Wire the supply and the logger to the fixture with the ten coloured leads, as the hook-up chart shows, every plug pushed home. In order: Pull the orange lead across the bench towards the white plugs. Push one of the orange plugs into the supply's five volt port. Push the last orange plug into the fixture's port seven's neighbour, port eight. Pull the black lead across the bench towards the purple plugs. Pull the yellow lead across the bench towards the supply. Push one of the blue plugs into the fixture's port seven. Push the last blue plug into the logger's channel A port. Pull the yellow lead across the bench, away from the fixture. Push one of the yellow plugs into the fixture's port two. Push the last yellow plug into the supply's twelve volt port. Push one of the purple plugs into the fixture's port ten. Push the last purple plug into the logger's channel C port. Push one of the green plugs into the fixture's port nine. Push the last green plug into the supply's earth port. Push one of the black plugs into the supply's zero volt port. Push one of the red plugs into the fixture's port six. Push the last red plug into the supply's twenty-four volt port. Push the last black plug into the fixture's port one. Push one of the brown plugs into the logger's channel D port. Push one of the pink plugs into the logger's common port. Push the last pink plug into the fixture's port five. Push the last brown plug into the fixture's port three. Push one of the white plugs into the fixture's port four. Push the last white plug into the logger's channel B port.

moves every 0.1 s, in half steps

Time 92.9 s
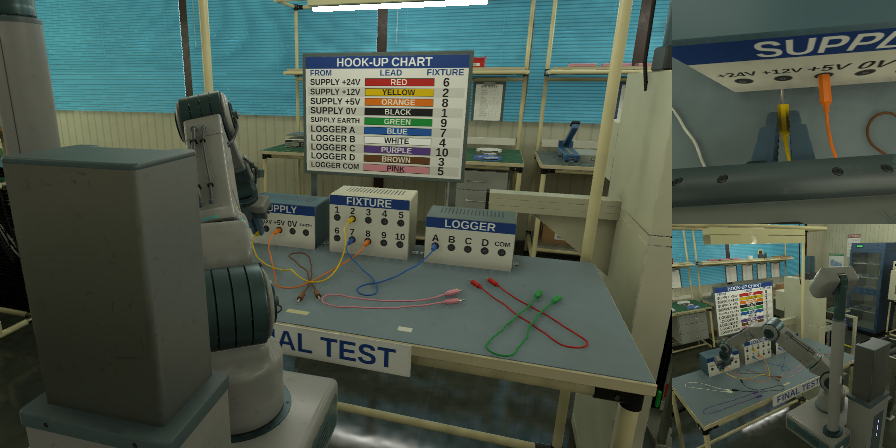C516 R445602585515587547595500470010e440515477

hold
hold
R505498504
R508496509502500499500
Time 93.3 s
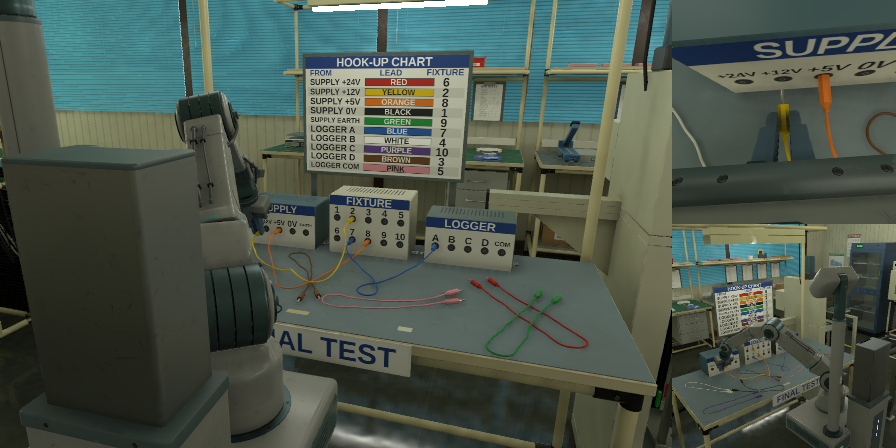C516 R446602586515587548595500470010e440515478

R509498516
R508498521
R507500524
R508500525
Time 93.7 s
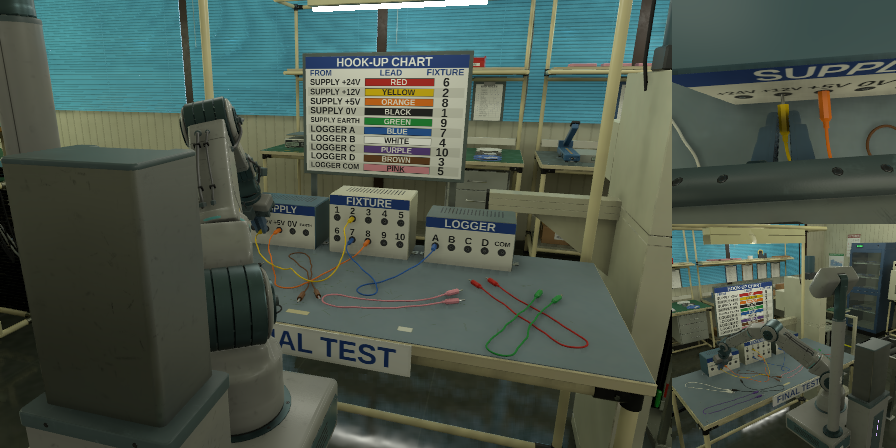C516 R447602590515587548595500470010e441518480

R511498526
R510500529
R510500524
R506500518
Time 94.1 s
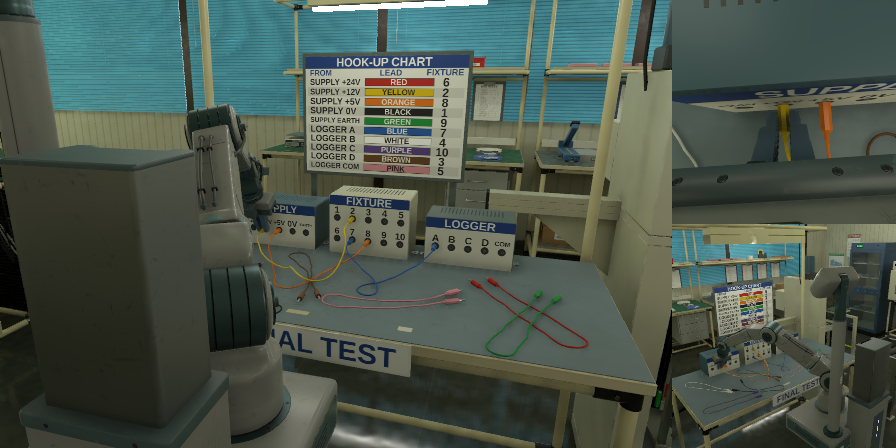C516 R448602592515587546595500469010e442521483

R501500506
R498500497
R499500494
hold
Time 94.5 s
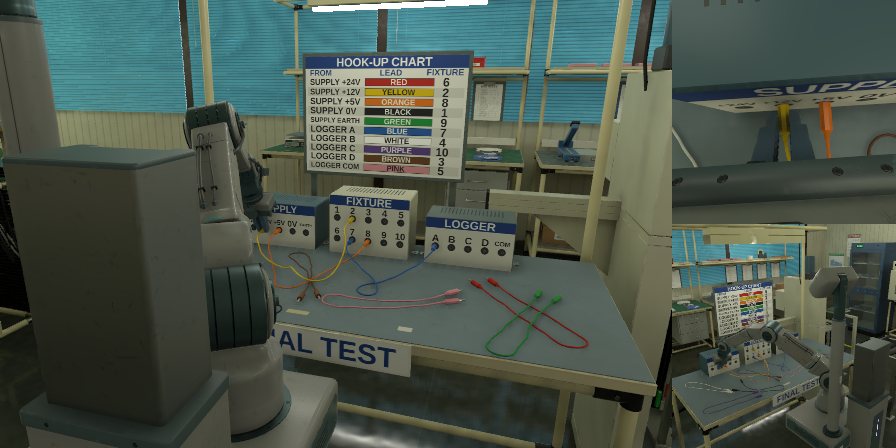C516 R448602592515586548595501470010e442520482

hold
R501498495499502498518
hold
hold
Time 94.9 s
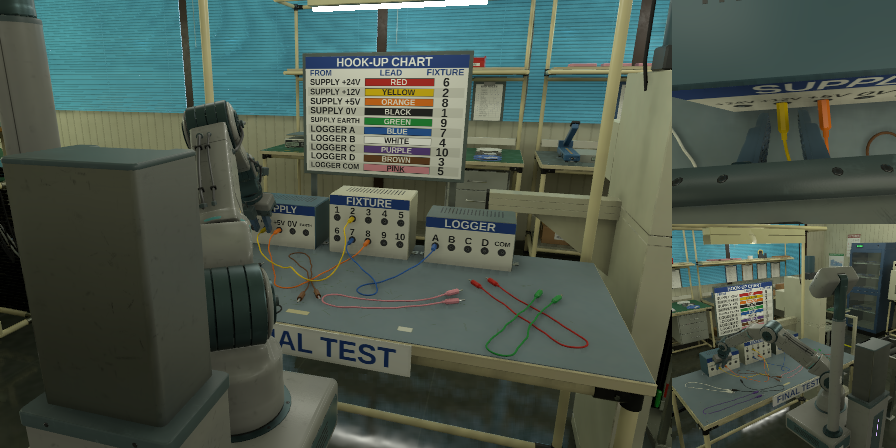C516 R448602591516586548595500469028e442520481

hold
R499498498
R495480487
R491462468500502500500
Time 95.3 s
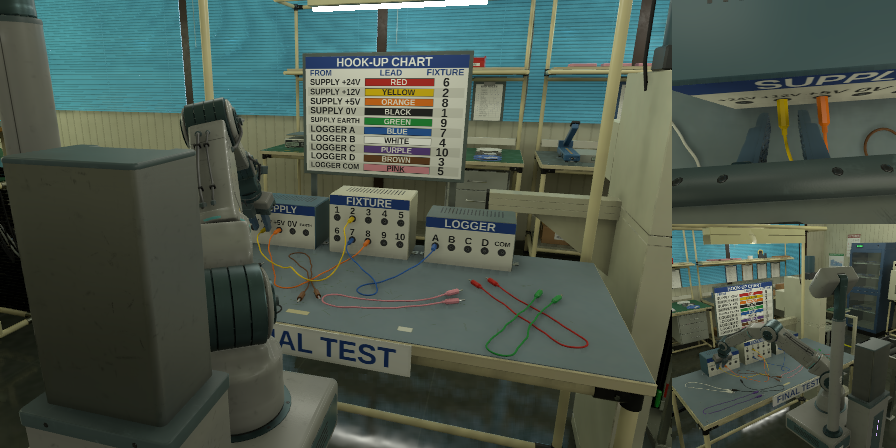C516 R447599590516586548595500469028e441518480

R485456439500516500500
R481464416500534500500
R480482398500550500500
R485496391498562501500
